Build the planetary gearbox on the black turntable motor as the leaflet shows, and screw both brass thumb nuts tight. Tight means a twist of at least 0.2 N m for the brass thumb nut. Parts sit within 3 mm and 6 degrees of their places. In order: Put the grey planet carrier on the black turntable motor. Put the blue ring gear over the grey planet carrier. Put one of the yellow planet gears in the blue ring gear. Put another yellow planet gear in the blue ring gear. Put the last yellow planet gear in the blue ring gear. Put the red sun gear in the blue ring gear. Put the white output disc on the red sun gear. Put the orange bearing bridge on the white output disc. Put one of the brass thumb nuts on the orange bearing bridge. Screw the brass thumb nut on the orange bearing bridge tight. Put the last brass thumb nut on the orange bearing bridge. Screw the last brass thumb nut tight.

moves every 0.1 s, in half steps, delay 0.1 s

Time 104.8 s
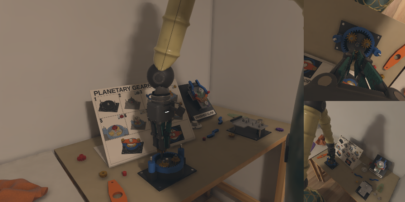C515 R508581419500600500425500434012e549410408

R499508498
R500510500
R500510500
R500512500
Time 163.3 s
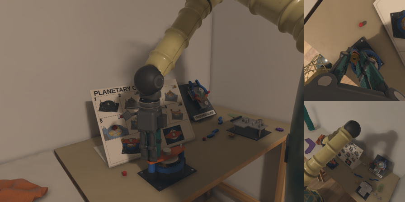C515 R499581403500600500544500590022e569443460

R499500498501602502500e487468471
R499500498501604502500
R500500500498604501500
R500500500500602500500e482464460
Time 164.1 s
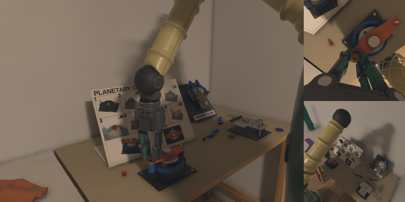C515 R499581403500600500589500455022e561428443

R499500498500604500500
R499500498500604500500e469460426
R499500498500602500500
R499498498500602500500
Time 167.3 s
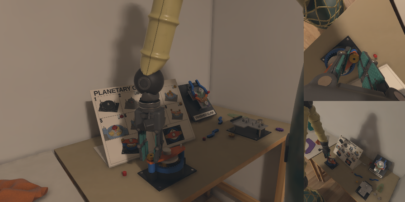C515 R499581403500600500402500520031e538410389

R500500500500394500500e523504560
R500500500500394500500
R500500500502394499500
R500500500502394499500
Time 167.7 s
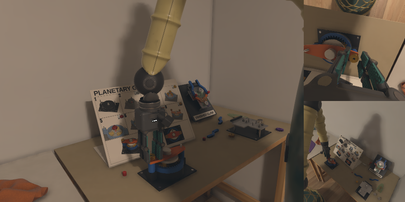C515 R499581403500600500419500442031e543411401

R499500498502394499500e528516571
R500500500500394500500
R501500502499394498500
R500500500501394497500
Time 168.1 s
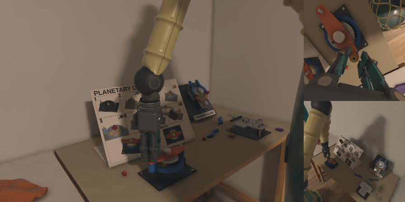C515 R499581403500600500488500401031e549415416

R499500498502394499500
R502500499500392500500
R500500500500392500500e534542579
R500500500500394500500
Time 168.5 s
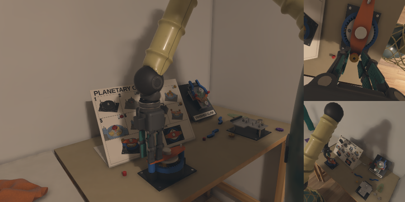C515 R499581403500600500565500424031e556422433

R500500500502394499500e527544565
R499500498502394499500
R499500498499394498500
R500500500499394498500e522540547
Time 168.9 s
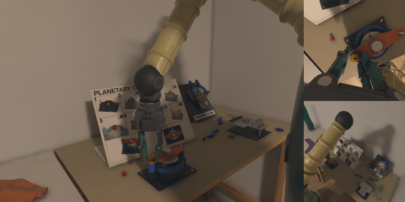C515 R499581403500600500600500496031e562431447

R500500500500394500500
R502500499500396500500e517534536
R499500498502398499500e513536534
R500500500502398499500
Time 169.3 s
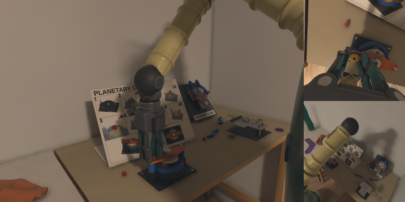C515 R499581403500600500572500570031e567439456

R500500500500398500500
R501500497500404500500e511528524
R499500498500438500500
R500502500500478500500
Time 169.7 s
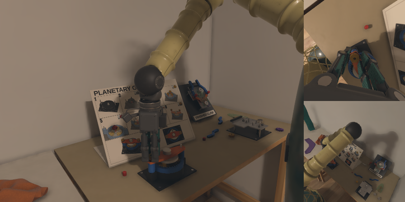C515 R499581403500600500507500600031e569446462

R500500500
hold
hold
hold
R499500498500500500468
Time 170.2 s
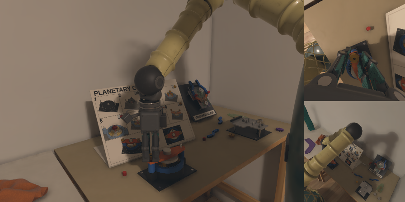C515 R499581403500600500503500600032e570446463

hold
hold
hold
R500500500500520500500
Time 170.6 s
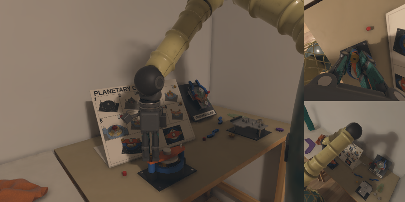C515 R499581403500600500503500600022e570446462

R500500500500560500500
R500500500498592501500e492480482
R500500500498602501500
R500500500498602501500e488474475
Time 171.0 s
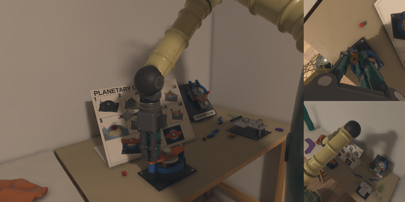C515 R499581403500600500543500590022e568443460

R499500498500602500500
R499500498500604500500e485470467
R499500498501604502500
R499500498501602502500e482464460
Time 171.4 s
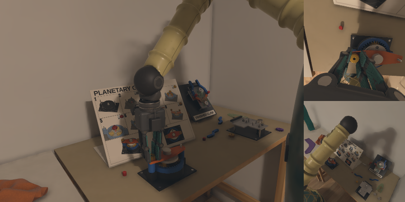C515 R499581403500600500594500533022e565437453

R499500498499602503500
R499500498499602503500
R499500498500602500500e474460444
R499500498500602500500
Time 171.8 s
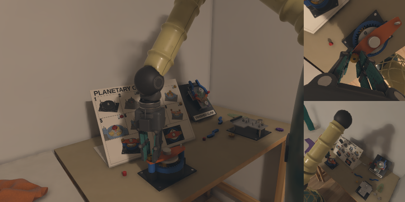C515 R499582403500600500590500457022e561429444

R499500498500604500500e470458430
R499500498500604500500
R499500498500602500500e468464425
R499500498500602500500
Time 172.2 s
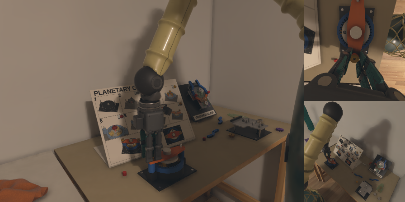C515 R499582403500600499532499405022e554420429

R499500498500602500500e468472420
R499500498500602500500e470476426
R499498498500602500500
R499498498500602500500e474484433
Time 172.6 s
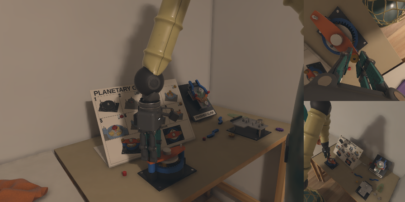C515 R499582403500600499455499411022e548414413

R499498498500602500500
R499498498500602500500e478492442
R499498498500602500500
R499498498500602500500e480494447
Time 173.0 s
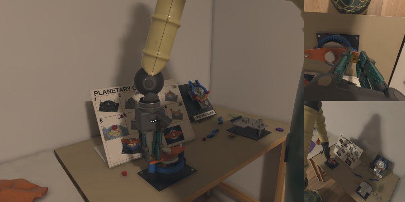C515 R499582403500600499405500469022e542411400

R499500498500602500500
R499500498500602500500
R499500498500602500500e484500450
R499500498500600500500
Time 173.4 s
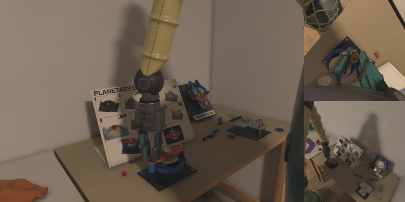C515 R499582403500600499411500546022e538411389

R499500498500600500500e482502451
R499500498500582500500
R499500498500542500500
hold
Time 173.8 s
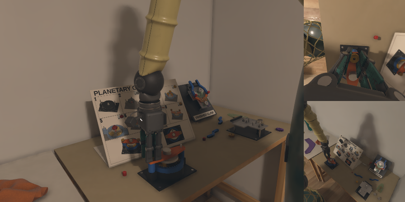C515 R499582403500600500464500593022e534411379

hold
R499498498500498500514
R499498498500498500510
hold
hold
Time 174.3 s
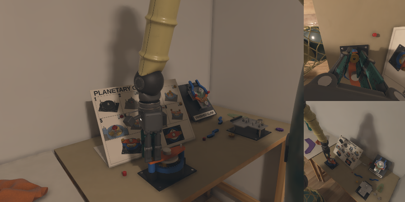C515 R499582403500600500470500595022e534411378

hold
R499500498
R500502500500494500500
R502500499500458500500
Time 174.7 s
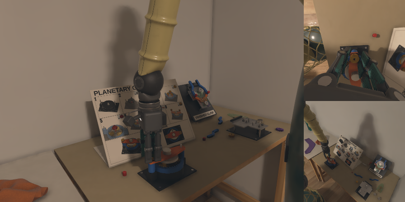C515 R499582403500600500469500595032e534411378

R502500499502418499500
R501500502502400499500e518498549
R500500500500396500500
R500500500500396500500
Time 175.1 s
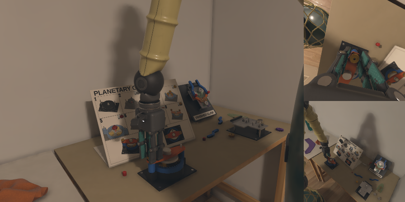C515 R499582403500600501426500567032e536411385

R500500500502396499500
R499498498501396497500
R500498500501396497500
R500500500500398500500e521506561
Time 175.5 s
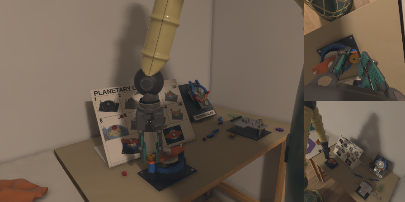C515 R499582403500600500400500493032e540411395

R500500500500398500500
R500500500500396500500
R500500500502396499500
R500500500502398499500e528520571
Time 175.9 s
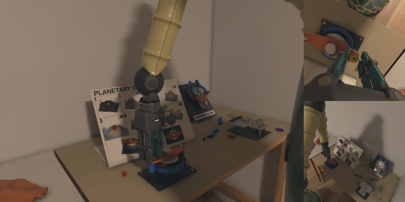C515 R499582403500600500436500423032e545413408

R500500500499398498500
R500502500499398498500
R500500500500398500500
R501500497502396499500e531536574
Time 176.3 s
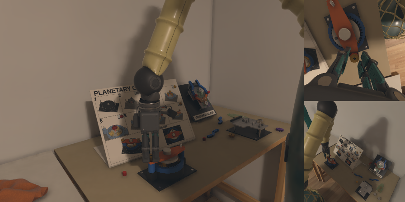C515 R499582403500600500510500401032e552418425

R500500500502396499500
R501502502500396500500
R500500500500396500500e526542563
R501500497502398499500
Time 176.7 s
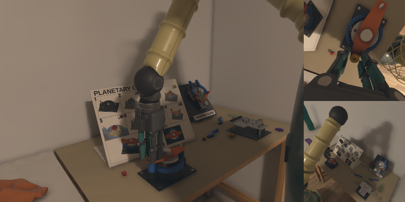C515 R499582403500600500579500439032e559427440

R499500498500398500500e522540549
R499500498499396498500
R500500500502400499500e519538542
R500500500500436500500
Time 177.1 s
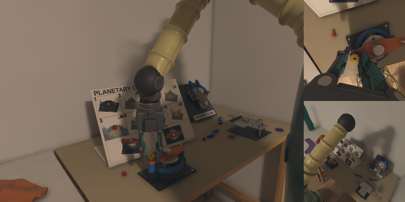C515 R499582403500600500597500523032e565437454

R500500500500478500500
hold
hold
R499500498500500500468
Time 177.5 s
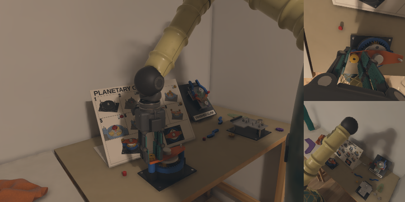C515 R499582403500600500591500541032e566439455

R500500500
hold
hold
R500498500500506500500
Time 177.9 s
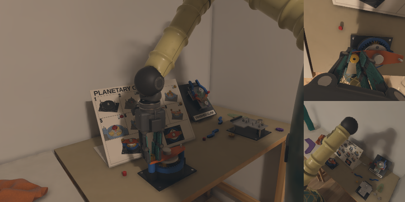C515 R499582403500600500591500541023e566439455

R499498498500538500500
R499498498500574500500
R499498498500590500500e485470467
R499498498498594501500
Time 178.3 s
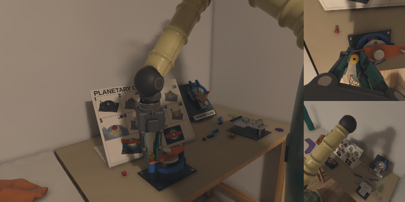C515 R499582403500600500599500513022e564435451

R500498500498596501500
R499498498501596502500e477462449
R499498498503596501500
R499498498500594500500
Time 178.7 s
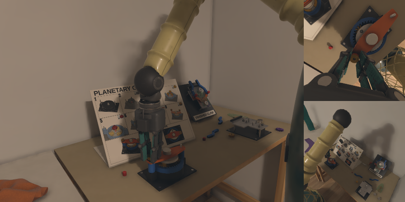C515 R499582403500600500583500444022e560428443

R499498498500594500500
R499498498500594500500e473464431
R499498498500596500500
R499498498500596500500e471470427
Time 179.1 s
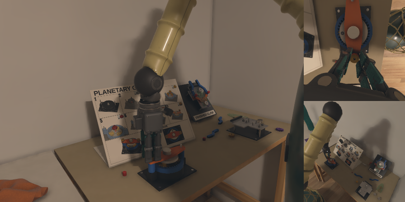C515 R499582403500600500524500403022e554420429

R499498498501594502500
R499498498501594502500e473478431
R499498498500594500500
R499498498500592500500
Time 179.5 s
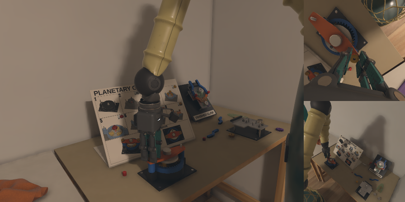C515 R499582403500600500452500412022e547414414

R499498498500576500500
R499498498500556500500
R499498498500546500500
R499498498500544500500
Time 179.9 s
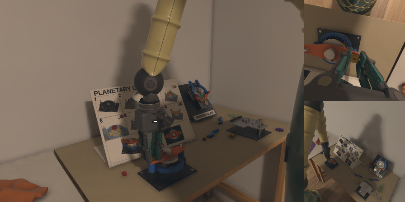C515 R499582403500600500410500457022e542412402

R499498498500544500500
R499498498501542502500
R499498498501532502500
R499498498500522500500
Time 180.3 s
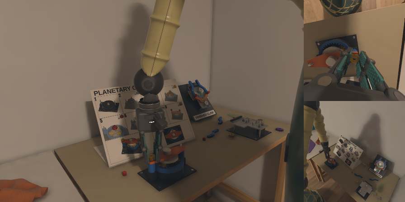C515 R499582403500600500401500485022e541411397

R499498498500516500500
R499498498500514500500
R499498498498514501500
R499498498498516501500e503498503
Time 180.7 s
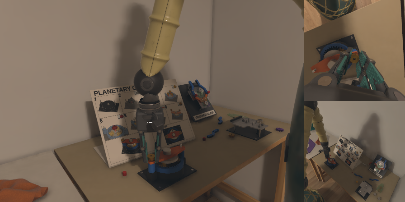C515 R499582403500600500400500499022e540411395

R499498498500516500500
R500500500500498500500
hold
hold
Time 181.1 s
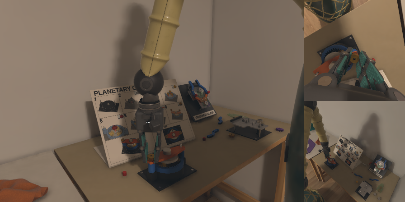C515 R499582403500600500400500507022e540411394

hold
hold
R499500498500514500500
R499500498500530500500
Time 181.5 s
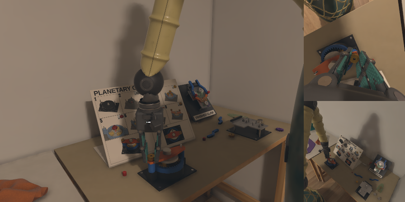C515 R499582403500600500400500509022e539411394

R499500498500534500500
R500500500500534500500
R500500500500532500500
R500500500500530500500
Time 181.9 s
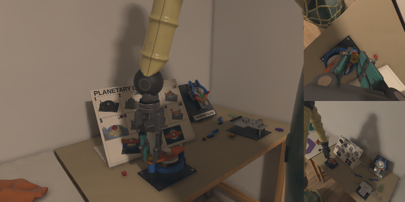C515 R499582403501600500405501530022e538411391

R499500498500526500500
R499500498501524502500
R499500498501516502500
hold
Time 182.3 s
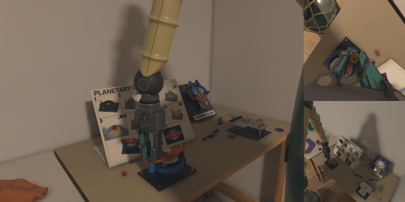C515 R499582403500600500412500547022e537411388

hold
R500500500500500500500
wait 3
R500500500500500500515
R500500500500500500510
hold
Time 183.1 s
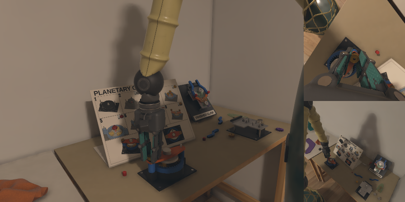C515 R499582403500600500412500547029e537411388

hold
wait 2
R499498498500464500500
R499498498500430500500
R500500500500448500500
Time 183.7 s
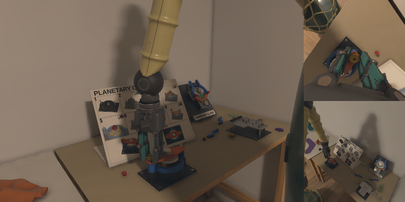C515 R499582403500600500407500537032e538411390

hold
hold
hold
R502500499500500500468
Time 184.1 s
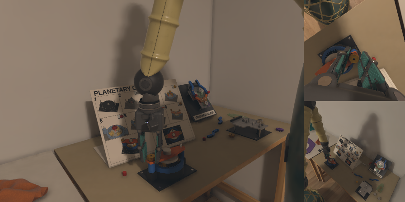C515 R499582403500600500401500515032e539411392

hold
R500498500
hold
R500498500500502500500
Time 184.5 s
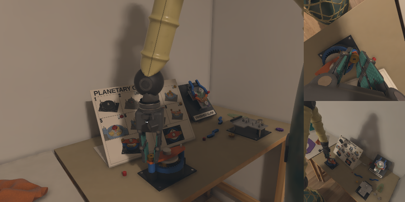C515 R499582403500600500401500515023e539411393

R500498500500510500500
R500498500500518500500
R500500500500496500500
hold
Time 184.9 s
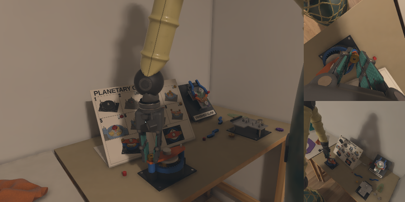C515 R499582403500600500402500521023e539411392

hold
hold
hold
R500500500500512500500
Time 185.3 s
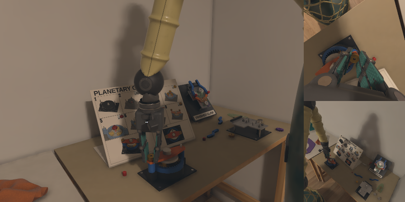C515 R499582403500600500401500516022e539411393

R499500498500524500500
R499500498500526500500
R499500498500526500500
R500500500500524500500
